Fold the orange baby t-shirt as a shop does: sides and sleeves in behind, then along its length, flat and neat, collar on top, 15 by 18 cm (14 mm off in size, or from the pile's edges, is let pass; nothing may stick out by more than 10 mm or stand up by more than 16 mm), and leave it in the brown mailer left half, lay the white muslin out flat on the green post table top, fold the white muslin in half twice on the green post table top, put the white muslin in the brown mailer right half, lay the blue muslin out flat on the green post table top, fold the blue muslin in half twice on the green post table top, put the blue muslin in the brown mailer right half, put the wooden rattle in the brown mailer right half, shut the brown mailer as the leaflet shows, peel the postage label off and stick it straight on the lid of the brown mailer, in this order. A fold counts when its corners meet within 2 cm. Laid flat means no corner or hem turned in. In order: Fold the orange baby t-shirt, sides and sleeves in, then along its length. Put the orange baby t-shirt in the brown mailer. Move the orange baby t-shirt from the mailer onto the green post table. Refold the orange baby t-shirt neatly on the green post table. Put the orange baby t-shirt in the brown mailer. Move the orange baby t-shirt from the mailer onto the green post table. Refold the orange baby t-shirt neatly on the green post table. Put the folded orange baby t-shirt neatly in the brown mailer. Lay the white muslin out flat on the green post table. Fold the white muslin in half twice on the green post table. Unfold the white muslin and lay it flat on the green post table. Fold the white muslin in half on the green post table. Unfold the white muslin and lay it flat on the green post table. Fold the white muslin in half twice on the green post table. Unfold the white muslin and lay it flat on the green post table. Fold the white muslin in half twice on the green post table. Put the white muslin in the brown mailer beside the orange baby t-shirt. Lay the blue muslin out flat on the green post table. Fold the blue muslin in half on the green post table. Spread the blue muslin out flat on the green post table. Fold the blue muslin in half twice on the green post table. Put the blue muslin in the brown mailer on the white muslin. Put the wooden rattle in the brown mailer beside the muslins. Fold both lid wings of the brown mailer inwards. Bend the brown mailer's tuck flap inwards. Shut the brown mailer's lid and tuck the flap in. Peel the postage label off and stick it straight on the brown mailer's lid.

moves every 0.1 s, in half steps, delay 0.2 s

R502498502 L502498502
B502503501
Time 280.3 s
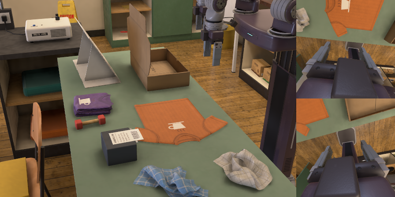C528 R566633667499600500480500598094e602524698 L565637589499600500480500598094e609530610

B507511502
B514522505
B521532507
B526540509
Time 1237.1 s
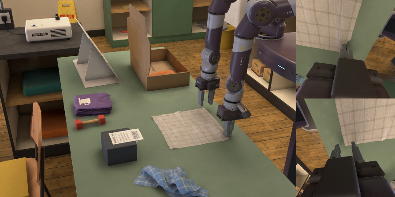C528 R566700611495600498406495467038e582574618 L580705555495600499596505527002e598580555

R502504500
R502510500502500498497
R502514500
R502514500
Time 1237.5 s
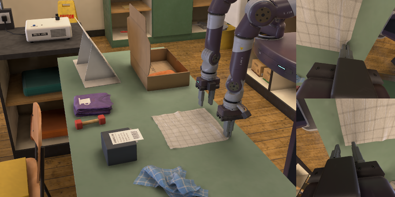C528 R566701611496600499406496467038e581575617 L580705555495600499596505527002e598580555

R504514499500502500500
R502512500
R502512500500500498500
R502512500502500498500
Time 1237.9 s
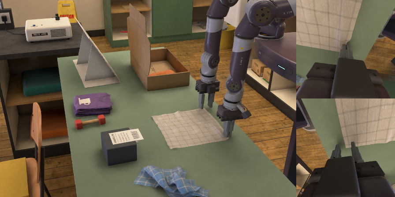C528 R566704611497600499405497468035e580579617 L580705555495600499596505527002e598580555

hold
R502500500
hold
hold
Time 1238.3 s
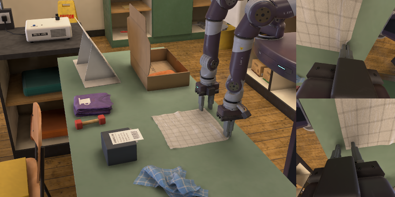C528 R566706611498600500405498468035e579580616 L580705555495600499596505527002e598580555

R502500500
R502502500
R504502499
R504504499
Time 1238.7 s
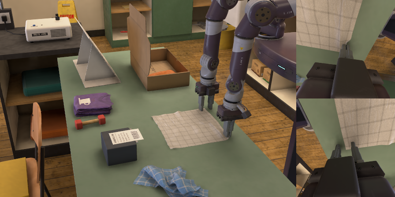C528 R566706611498600500405498468035e580581616 L580705555495600499596505527002e598580555

hold
R502504500
R502504500500500500494
R500504500
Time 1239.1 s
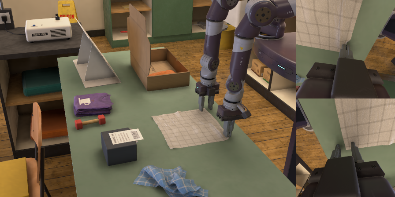C528 R567706611498600500405498468035e580581616 L580705555495600499596505527002e598580555

R498504498500500500489
R498504498
R498504498500500498495
R496504499
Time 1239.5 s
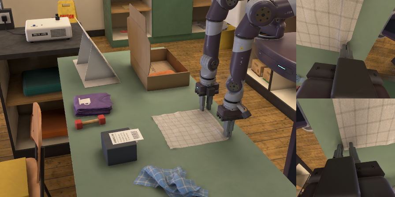C528 R566706610497600499405497468024e580581616 L580705555495600499596505527002e598580555

R496504499500500500495
R495504497
R495504497500500500495
R495504497
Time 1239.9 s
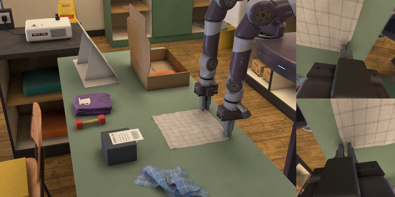C528 R565706610498600499405498468015e578581616 L580705555495600499596505527002e598580555

R494502499500500500495
R494502499500500500495
R495504497
R498504498
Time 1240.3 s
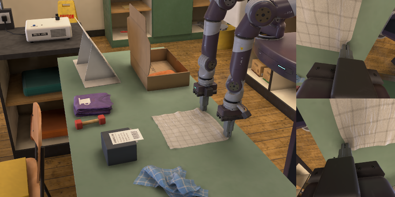C528 R564706610498600499405498468001e578581616 L580705555495600499596505527002e598580555

hold
hold
R500498500
R500492500500500500507
R502486500
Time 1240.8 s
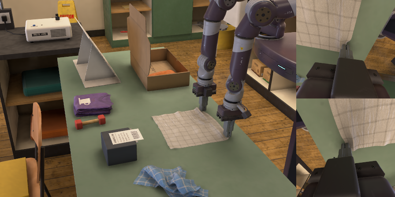C528 R563706610498600499405498468001e578581616 L580705555495600499596505527002e598580555

R504480499500500500514
R506482499
R511486496500500502512
R517488493
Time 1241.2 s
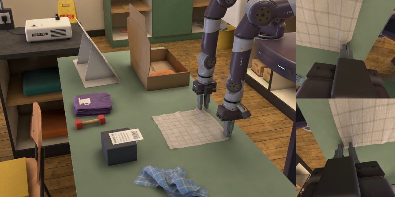C528 R564703610498600499405498468021e579578616 L580705555495600499596505527002e598580555

R521490492500500502507
R517492493
R513494493
R507496497 L504498499500500498500
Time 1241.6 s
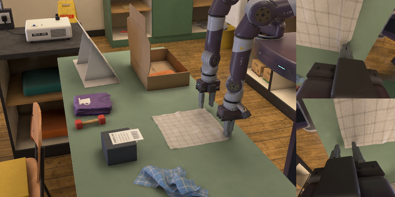C528 R567701608497600499405496468040e583576615 L580705555495600499596505527002e598580555

L502492498
L498484498499502496500
L498474500501502496500
L496468501501502496500
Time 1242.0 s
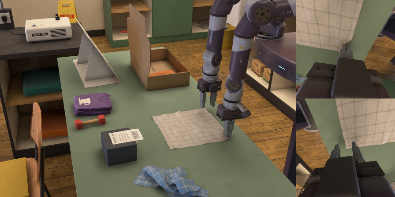C528 R568700607497600499405497468040e583575615 L579703555497600499596503526002e596578555

L496468499501502496500
L494468499
L492468501
L491468504
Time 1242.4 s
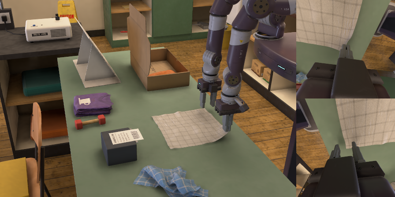C528 R568700608497600499405497468040e583575615 L578696554499600500597501525002e595571554

L491468504
L491470504
L493474505
L495478505
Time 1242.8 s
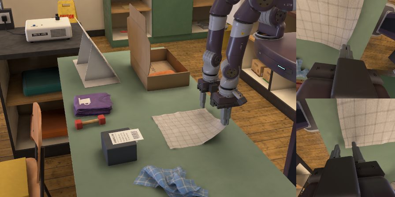C528 R568700608497600499405497468040e583575615 L576689555499600500597501525002e598566555

L496484503
L498490500
L500496500
hold
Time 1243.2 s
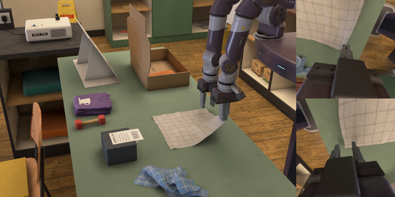C528 R568700608497600499405497468040e583575615 L575685556499600500597501525002e599563555

hold
R504504499
R506510499500502498500
R506512497
R504512497500502498500
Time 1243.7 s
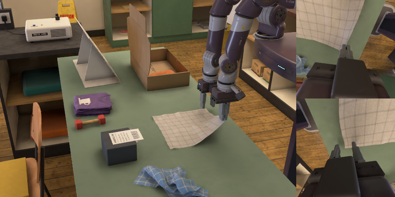C528 R568702607497600499405497468040e582576614 L575685556499600500597501525002e599563555

R506510497502502498500
R508510499
R506510499500502498500
R506510497500502498500
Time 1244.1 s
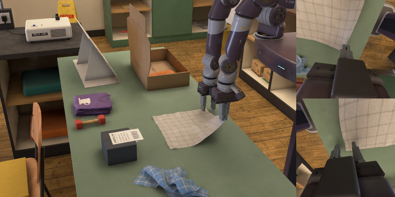C528 R569705607499600500405499469040e581579613 L574686556499600500597501525002e599563555

R504506497
R502502500
hold
hold
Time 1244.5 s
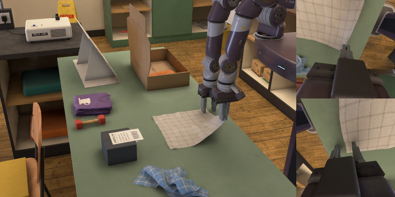C528 R569706606500600500405500470040e580580612 L574686556499600500597501525002e599563555

hold
R500500500
hold
R500502500
hold
R502504502
hold
R502502502502500498500
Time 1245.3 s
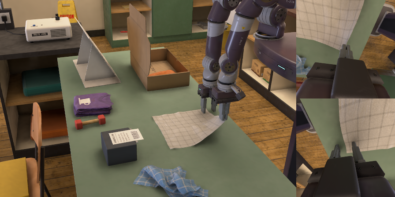C528 R569706606500600500405500470039e580580612 L575686556499600500597501525002e599563555

hold
hold
R502504502 L502496502
L502492500
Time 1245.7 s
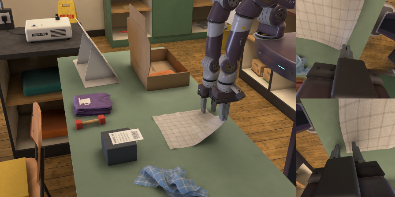C528 R569706606500600500405500470039e580580612 L575686556499600500597501525002e599563555

L502492500
R502502502 L500492500
L500492502
L502492502
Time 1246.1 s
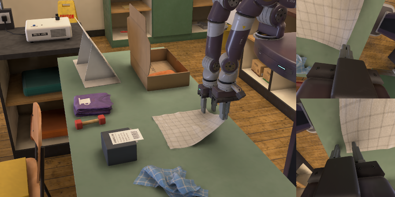C528 R569706606500600500405500470039e580580612 L575684556499600500597501525002e600562555

L502492502
R502504502 L502492500
L502494500
R502502502
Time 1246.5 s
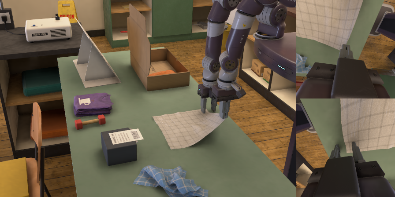C528 R569706606500600500405500470039e580580612 L575683556499600500597501525002e600561555

hold
hold
R502504502
R502504502500500500495
R502502502
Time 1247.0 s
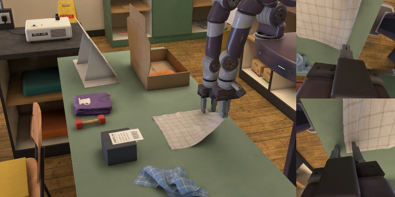C528 R569706606500600500405500470039e580580612 L575683556499600500597501525002e600561555

R500500500500500502492
R500500500
R498500500500500500496
R498502498
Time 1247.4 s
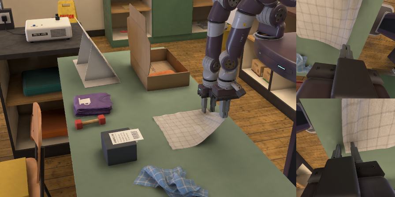C528 R569706606499600500405499470031e581581612 L575683556499600500597501525002e600561555

R498502498500500500496
R496502501
R496502501500500500496
R498504498
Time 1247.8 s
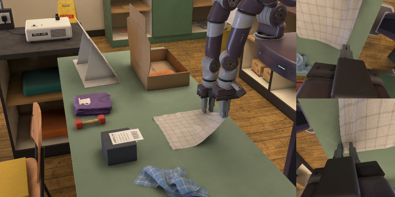C528 R568706606499600500405499470023e580581612 L575683556499600500597501525002e600561555

R498502498500500500496
R496502499
R496504501500500500495
R498504500
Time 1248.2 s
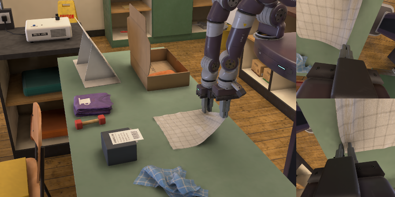C528 R567706605499600500405499470016e580581612 L575683556499600500597501525002e600561555

R498502498500500500496
R496502499
R496504499
R496504499
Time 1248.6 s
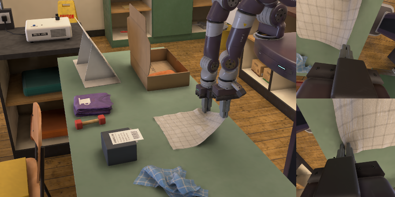C528 R566706605499600500405499470008e579581612 L575683556499600500597501525002e600561555

R496502499
hold
hold
R500504502
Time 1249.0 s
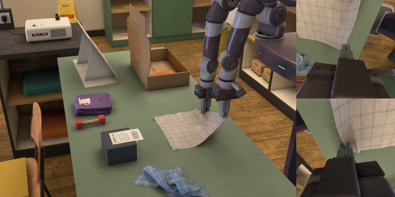C528 R565706605499600500405499470008e579581612 L575683556499600500597501525002e600561555

hold
hold
R502502502 L502504500
R502498502500500500497 L504510499
R502496502 L506516497
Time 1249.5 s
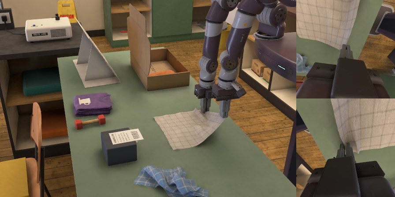C528 R565706605499600500405499470008e579581612 L575683556499600500597501525002e600561555

R504494501500500500504 L507520497
R504492501 L509524496
R504490501 L509526496
R504488501 L509528496
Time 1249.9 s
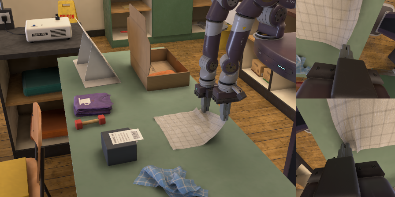C528 R565705605499600500405499470008e580580613 L576687555500600500597500525002e598565554

R504486501500500500510 L511528496
R507484503 L512528498
R507484503500500500508 L510528500
R509484502 L508526500500498500500
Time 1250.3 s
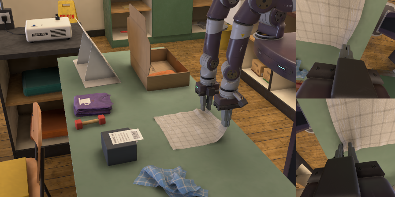C528 R566703605499600499405499470018e581577613 L578694554500600500597500525002e596570554

R511482504502500500507 L510526500
R511484502 L510524500
R511486502500500500503 L510522498
R509488502 L508518499500498500500
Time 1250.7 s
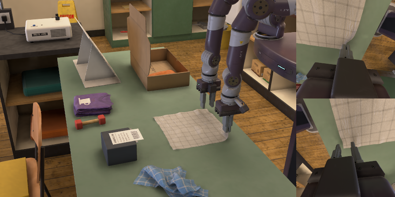C528 R568699606499600500405499470033e582573613 L579700554500600500597500526002e594576554

R504490501e502496502 L506512501500498500512e488512500
R504494501 L509506502
L513502504500500500517
L515500503
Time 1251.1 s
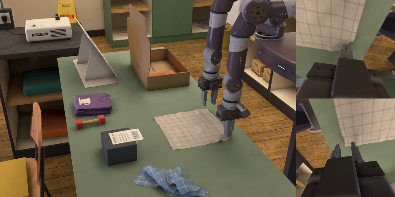C528 R569697606499600500405499470036e583572614 L581704554500600500596500527014e592578554

L515498503500500502513e509500502
Re500502502 L517498505e517500503
R500498500500500500503 L515496505
R491492498500502500500 L511488502
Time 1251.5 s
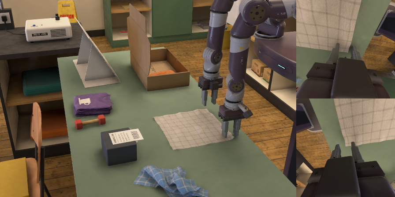C528 R569697606499600500405499470036e584572614 L583704555499600500596501527040e594578555

R481484495500502500507 L504482501
R472478493500502500500 L502474500
R464474491500504500506 L502468500500500498504
R459472489500504500500 L504466501
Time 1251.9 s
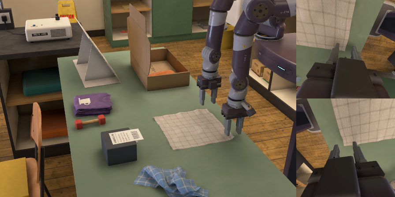C528 R566695606499600500404499471044e583570615 L585701555499600500596501527040e596575555

R459474489e496496503 L502466502500500500504e504470501
R462482491500502500500e488498502 L494472499e500484500
R466488492500502500504 L481480497e503486495
R468492492 L466482494500502500500
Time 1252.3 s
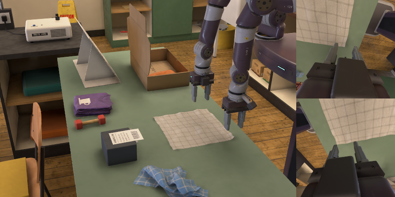C528 R557689603499600500404499473050e582568616 L585694555500600500596500527048e598568555

R472494493 L455482490500502500506
R472492493 L445484488
R474494493500500500503 L437486488
R474494493 L432486486
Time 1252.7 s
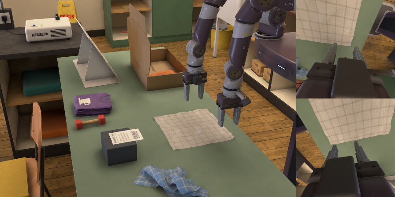C528 R549687601500600500404500474054e580569616 L575690553500600500597500526054e597567553

R477496494 L430486485500502500505
R477494494 L436488486
R478494494500500502503 L447490490
R485496497 L460490493
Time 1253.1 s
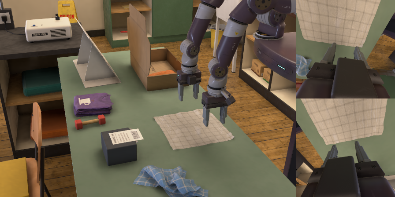C528 R543687600500600500404500474057e578571616 L561687550501600500597499525059e594569551

R489496498 L473490495
L485494497
R500498500
R502498500
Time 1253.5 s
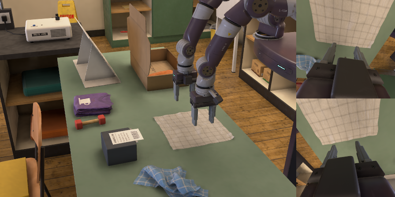C528 R540686599499600500404500474060e577572616 L553685549500600500597500525059e592571550

hold
R502500500 L504500499
R502508500 L504508497
R502518498500498500497 L505518495
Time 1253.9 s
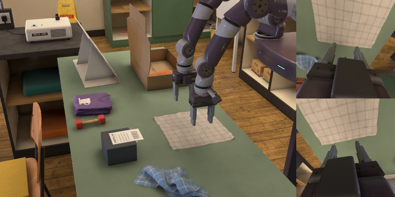C528 R540686599499600500404499474060e577572616 L553686549500600500597500525059e592571550

R501528496 L507528493
R501536494 L508536490500498502497
R501540494 L508542490
R501544494500498500500 L507544493498498500500
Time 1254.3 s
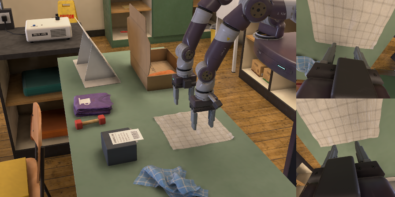C528 R540693598500600500404500473057e575577614 L554692547500600500597500526056e590576549

R502544498 L506542497
R502538500 L502540500
R502530500 L502532500
R502522500 L502522500
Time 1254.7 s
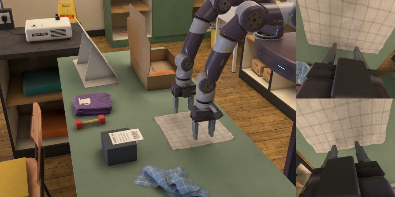C528 R539702597500600500404500472057e573586613 L554702546500600499596500527056e588584548

R502510502 L504510501
R502502502
hold
R502498500
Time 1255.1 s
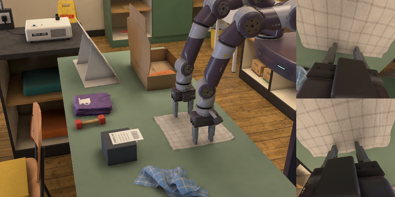C528 R539706597500600500404500472057e572588612 L554705546500600499596500527056e587587548

L500498500
R500500500 L500500500
R500502500 L500500500
R502504500 L500502500
R502504502
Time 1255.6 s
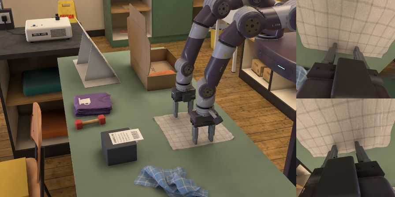C528 R539706597500600500404500472057e572589612 L554705546500600499596500527056e587587548

R502504502500500500497 L502504500
R502504502500500500494 L502504500500500500496
hold
hold
